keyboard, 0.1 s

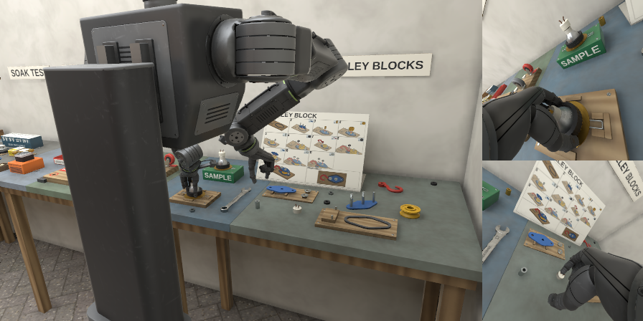R 42 404 1022, 0 100 0, 79 0 62, 25, tips 12 14 104, 13 65 105, 5 37 62, -8 34 55, -18 32 50. L -199 511 1184, 0 100 0, 25 0 -97, 55, tips 13 -10 104, 18 -78 106, 3 -76 106, -10 -73 103, -23 -73 92. Base. Camera 543, -2 32 95, 100 5 0

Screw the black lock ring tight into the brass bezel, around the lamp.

L> index 0 -1 1 ring 0 -1 0
